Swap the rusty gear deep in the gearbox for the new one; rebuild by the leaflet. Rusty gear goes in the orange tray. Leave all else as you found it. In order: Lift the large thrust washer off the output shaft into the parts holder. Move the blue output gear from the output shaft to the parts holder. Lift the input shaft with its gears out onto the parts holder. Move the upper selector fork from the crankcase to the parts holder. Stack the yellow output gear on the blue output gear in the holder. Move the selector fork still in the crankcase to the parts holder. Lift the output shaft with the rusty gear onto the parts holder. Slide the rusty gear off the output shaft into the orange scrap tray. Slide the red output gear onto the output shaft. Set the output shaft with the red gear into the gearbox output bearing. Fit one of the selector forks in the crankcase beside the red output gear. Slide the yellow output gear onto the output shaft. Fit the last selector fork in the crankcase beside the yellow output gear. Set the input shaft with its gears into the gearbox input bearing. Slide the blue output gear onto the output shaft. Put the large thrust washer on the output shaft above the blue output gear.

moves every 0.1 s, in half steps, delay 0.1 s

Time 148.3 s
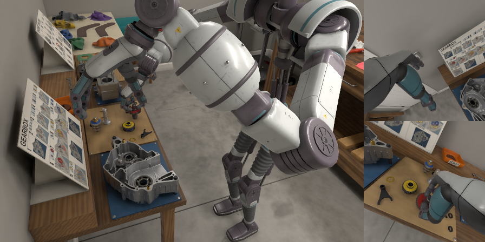C538 R444709540512599489407508464010t524536634i526578636m509556579e516629656 L462592386499600500594500535119t522514652i530370654m506370654e574606366

R500510500e498500498
R500512500e498500498
R502516500e498504498
R500498500
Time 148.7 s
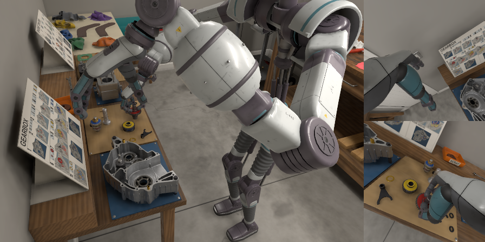C538 R444711540512599489407507464011t526536635i526578636m509556577e516629655 L462591386499600500594501535119t522514652i530370654m506370654e574606366

hold
hold
hold
hold
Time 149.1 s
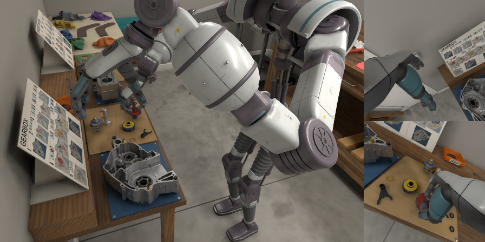C538 R444710540513599489407508464011t525536635i526578636m509556579e516629655 L461592386499600500594500535119t522514652i530370654m506370654e573606366

Rt500519490
hold
hold
hold
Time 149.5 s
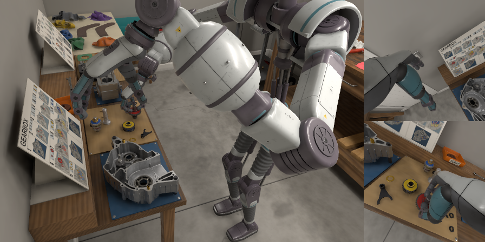C538 R444710540513599489407508464010t524536635i526578636m509556579e516629655 L462592386499600500594500535119t522514652i530370654m506370654e574606366

hold
hold
hold
hold
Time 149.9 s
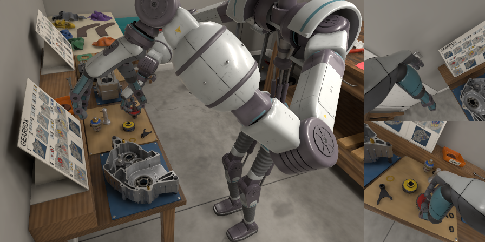C538 R444710540512599489407508464010t523536634i526578636m509556579e516629655 L462592386499600500594500535119t522514652i530370654m506370654e574606366

hold
hold
R502500502496500497500
R502500502491500494500
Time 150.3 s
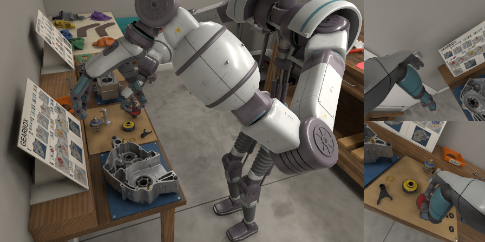C538 R444710540513599488407508464010t523536634i526578636m509556579e516628656 L462592386499600500594500535119t522514652i530370654m506370654e574606366

R500504502493500495500
R498508502496500497500
R500510500
R502512500
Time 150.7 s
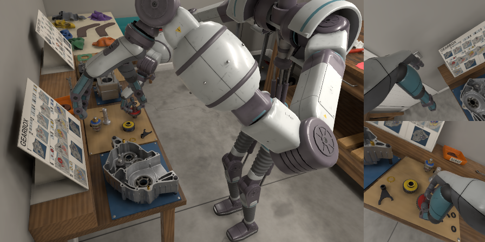C538 R444711540516598484407509463010t523536634i526578636m509556579e516628656 L462592386499600500594500535119t522514652i530370654m506370654e574606366

R500512500
R500510500
R500510500
R500510500
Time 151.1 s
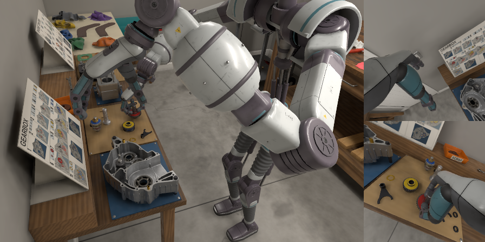C538 R444714540516597484407509463010t523536634i526578636m509556579e517630656 L462592386499600500594500535119t522514652i530370654m506370654e574606366

R500510500
R500510500
R500508498
R500498500 L500500500
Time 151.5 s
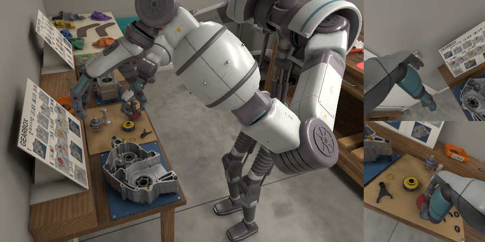C538 R444716540515597484407509463010t523536634i526578636m509556579e517630655 L462592386499600500594501535119t522514652i530370654m506370654e574606366

hold
hold
Rt504519491i503484492
hold
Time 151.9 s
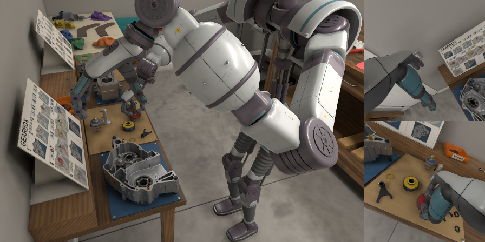C538 R444716540516597484407509463010t523536634i526578636m509556579e517630655 L462592386499600500594500535119t522514652i530370654m506370654e573606366

hold
hold
R502500498496500499500
R502500498490500498500
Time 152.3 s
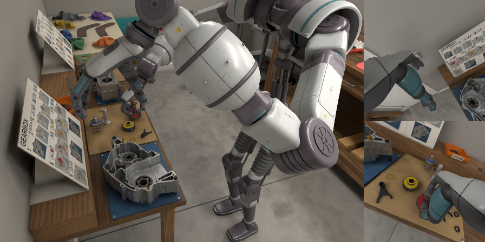C538 R444715541516598484407509463010t524536634i526578636m509556579e517630655 L462591386499600500594500535119t522514652i530370654m506370654e574606366

R502500500484500497500
R502502500483500495500
R500504502489500496500
R500508500
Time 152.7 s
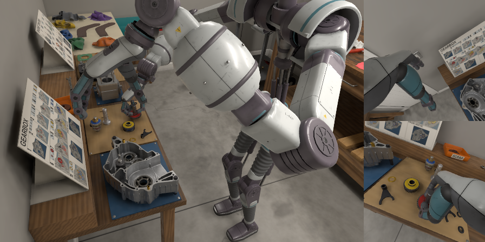C538 R445715540518595474408507462009t525537634i526578636m509556579e519629657 L462591386499600500594500535119t522514652i530370654m506370654e574606366

hold
hold
R500498500
R500498500500500500500
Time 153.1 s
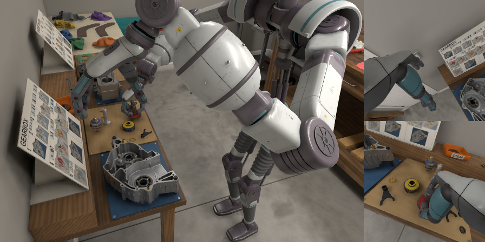C538 R445716540518595473408507462009t525537634i526578636m509556579e519629658 L462592386499600500594500535119t522514652i530370654m506370654e574606366

hold
hold
hold
hold
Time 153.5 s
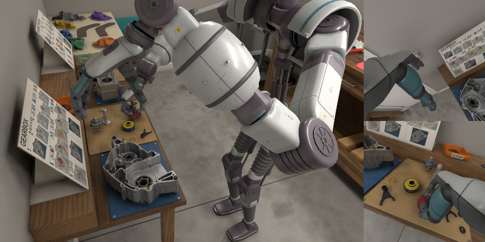C538 R445715540518595473408507462009t525538634i526578636m509556579e519629658 L462591386499600500594500535119t522514652i530370654m506370654e573606366

R500500500t500509496i501492496
Rt500500499i500499500
Rt500499500i500501500
R502500500
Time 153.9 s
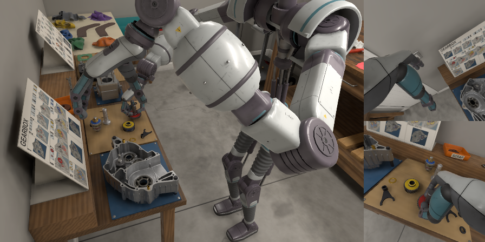C538 R445715540518595473408507462009t525537634i526578636m509556579e519629658 L462591386499600500594500535119t522514652i530370654m506370654e574606366

Rt500498500i500502500
Ri500502500
Rt500495500i499505500m500500501
Ri499506500m500501505
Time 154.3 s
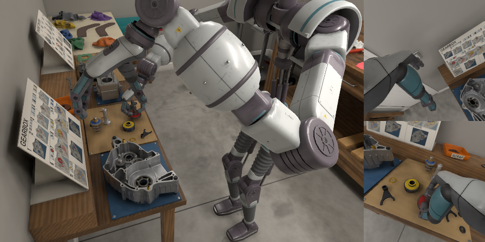C538 R445715540518595473408507462011t525536633i526579636m509556579e519629658 L462592386499600500594500535119t522514652i530370654m506370654e574606366

Rm500498510
Rt499499500i500502499m500496511
R500494500i500500499m500499511
R500478500m500501509
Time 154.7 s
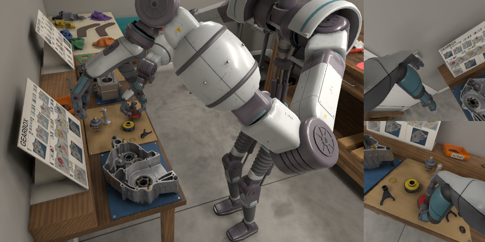C538 R445715540518595473408507462017t525532634i525585636m509553588e519629658 L462592386499600500594500535119t522514652i530370654m506370654e574606366

R500468500505502505500m499502507
R500470502514502513500m499502504
R500476502521500518500m500501503
R498478502526500523500
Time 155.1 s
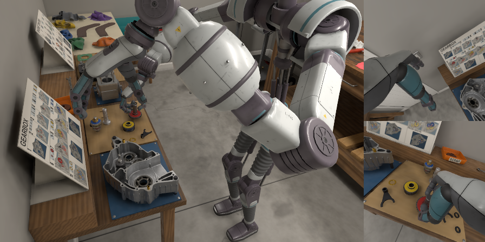C538 R444710541512597479407504463018t524531634i525585635m508555599e519628658 L462592386499600500594500535119t522514652i530370654m506370654e574606366

R498482502526502523500
R500486502523502520500
R500490500518502515500m500500499
R500496500m500500498
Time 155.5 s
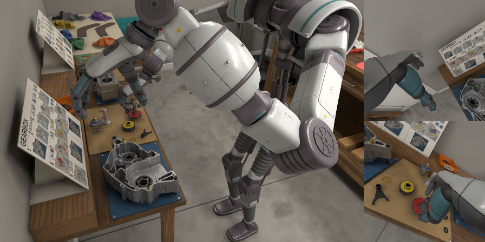C538 R443706542497600495407496464018t524531634i525585635m508555600e518630656 L462592386499600500594500535119t522514652i530370654m506370654e574606366

Rm500499494
Rm500499494
hold
R500500502
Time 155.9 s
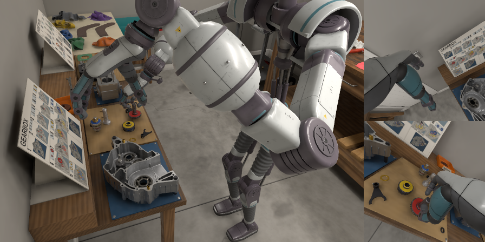C538 R443706542495600498407495464018t524531634i525585635m509555594e518631656 L462592386499600500594500535119t522514652i530370654m506370654e574606366

R497502506500498500500
R497502508t500504500i500497500
Rt500505500i500495500
hold
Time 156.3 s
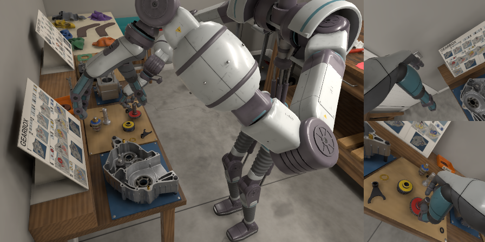C538 R443706543495600498407495464015t524533634i526583635m509554593e518630657 L462592386499600500594500535119t522514652i530370654m506370654e574606366

Ri500495500
Rt500499500i500495500
Rt500496499i501495500
Ri500495500
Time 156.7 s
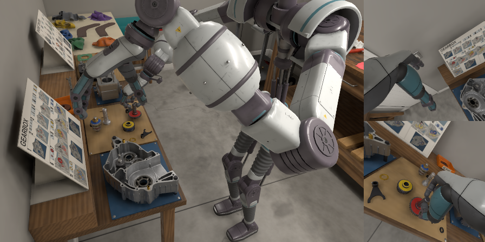C538 R443706543495600498407495464010t524535634i526577635m509554593e518630657 L462592386499600500594500535119t522514652i530370654m506370654e574606366

Rt500498500i500495500
Ri500495500
Ri500499500
Rt500503499i500498498m500500499
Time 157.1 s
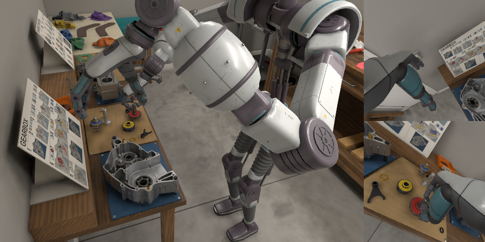C538 R443706543495600498407495464010t524532633i527572636m509554593e518630657 L462592386499600500594500535119t522514652i530370654m506370654e574606366

Rt501507498i501495497m500499496
Rt501510496i502491495
Rt501507497i502493496m500500496
Rt501509497i502490496m500500496
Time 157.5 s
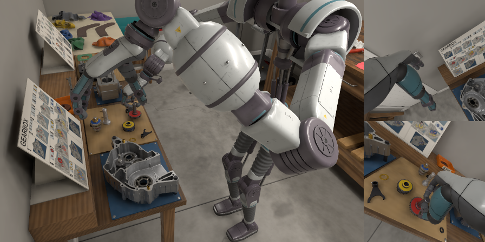C538 R443706543495600498407495464005t525536632i527571635m509554590e518630657 L462592386499600500594500535119t522514652i530370654m506370654e574606366

Rm500500496
Rt500504499i501492497m500500496
Rm500500496
Rm500500496
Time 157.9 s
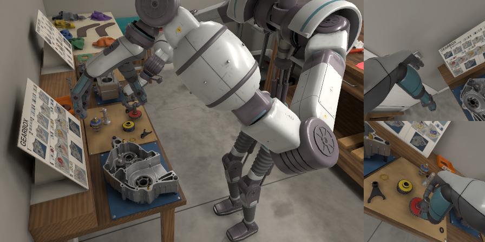C538 R443706543495600498407495464005t525537633i528571636m509554584e518630657 L462591386499600500594500535119t522514652i530370654m506370654e574606366

Rm500500496
hold
Rt500505498m500501498
R498500500502500500500i501492496m500502499
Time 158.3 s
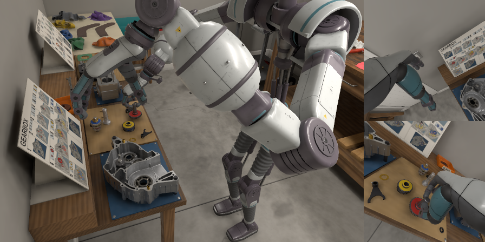C538 R443706543495600498407495464005t524537633i528571636m509554580e518630657 L462592386499600500594500535119t522514652i530370654m506370654e574606366

R498498500
R500496500t501506498
R500492500i501491495
R500490500t501507497i501490495
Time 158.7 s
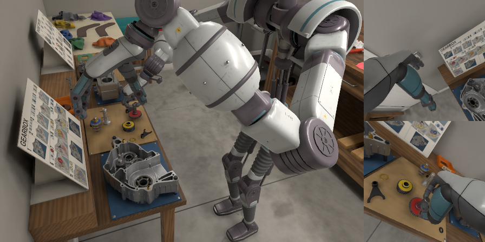C538 R443706543495600499407495464006t524537633i528571636m509556579e518630657 L462592386499600500594500535119t522514652i530370654m506370654e574606366

R500488500t501508496i502489494
Rt501510495i502488493
hold
hold
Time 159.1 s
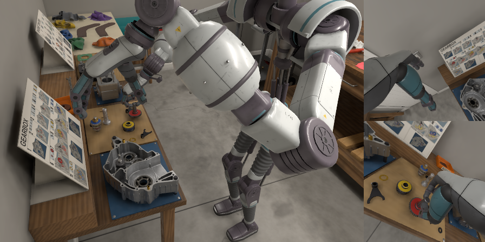C538 R443705543495600499407495464006t524537633i527571636m509556579e518629657 L462591386499600500594500535119t522514652i530370654m506370654e573606366

R500482500
R500468500
R500450500
R502442498
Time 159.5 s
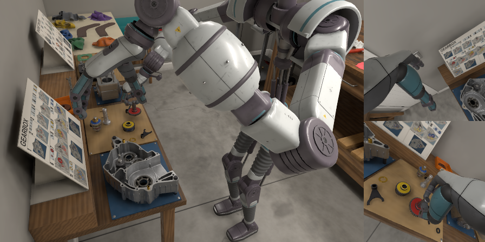C538 R443699543495600499407495464006t524537633i527571636m509556579e518627658 L462591386499600500594500535119t522514652i530370654m506370654e574606366

R500430498e490468508
R500424498e490466508
R501416492e487470504
R504416478e481482493
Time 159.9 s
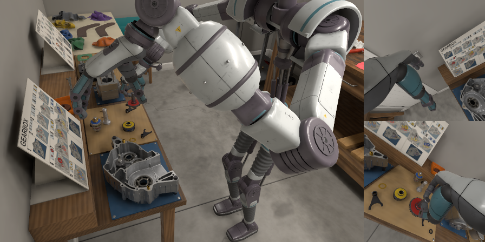C538 R442686543495600499407495464006t524537633i527571636m509556579e516622659 L462591386499600500594500535119t522514652i530370654m506370654e574606366

R503438448e467512468
R505464416e454542439
R509488394500500500500e448562417
R508494386e448562407
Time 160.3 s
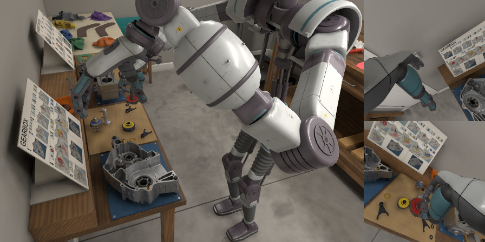C538 R444676530495600498407495464006t524537633i527571636m509556579e510624653 L462592386500600500594500535119t522514652i530370654m506370654e574606366

R508494386e449558399
R508492388e453552398
R510496388e458546395
R510496388e460540393
